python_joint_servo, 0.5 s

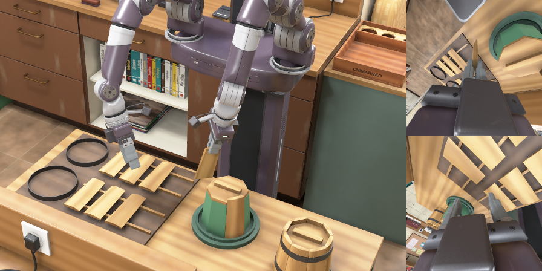R joints 0 47 23 79 45 33 1, 530 -101 947, 10 39 -92, -62 -70 -36, 64. L joints -4 40 3 111 27 34 112, 420 109 1005, -11 -25 -96, 73 63 -25, 9. Torso joints 814. Base. Camera 1797 761 2149, -72 -36 -59, -47 88 3
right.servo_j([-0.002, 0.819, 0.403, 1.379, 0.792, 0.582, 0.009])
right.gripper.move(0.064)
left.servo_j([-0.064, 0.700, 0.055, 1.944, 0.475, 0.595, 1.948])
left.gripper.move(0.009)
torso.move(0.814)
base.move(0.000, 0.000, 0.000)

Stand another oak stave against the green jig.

right.servo_j([-0.130, 0.973, 0.315, 1.261, 0.376, 0.454, 0.130])
left.servo_j([0.007, 0.650, 0.087, 2.007, 0.037, 0.521, 1.626])
left.gripper.move(0.000)
